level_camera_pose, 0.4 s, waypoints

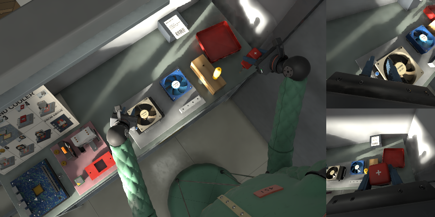R 356 1023 460, -50 67 55, 74 0 67, 42. L -154 1242 279, 11 74 66, 99 0 -16, 35. Base. Camera 2135, 0 97 23, 100 0 0
R589756365450567555574500567042 L462811320511574566599500484035 B500500500

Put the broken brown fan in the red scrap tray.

R589756365450567555574501567031 L462817320509574566599501485035
